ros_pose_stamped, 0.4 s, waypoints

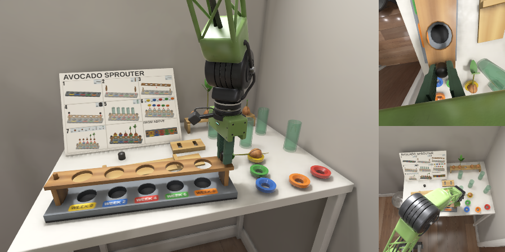R 826 -226 84, 0 0 -100, 84 54 0, 22. Base. Camera 323 -251 402, 89 21 -40, 23 -97 -1
pose: {position: {x: 0.8256, y: -0.2256, z: 0.0838}, orientation: {x: 0.482, y: 0.876, z: 0.000, w: 0.003}}
gripper: {position: 0.0221}
base: {forward: 0.0000, left: 0.0000, turn_left: 0.000}

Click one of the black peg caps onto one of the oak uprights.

pose: {position: {x: 0.8256, y: -0.2256, z: 0.0860}, orientation: {x: 0.482, y: 0.876, z: 0.000, w: 0.003}}
gripper: {position: 0.0110}
base: {forward: -0.0001, left: -0.0002, turn_left: 0.000}
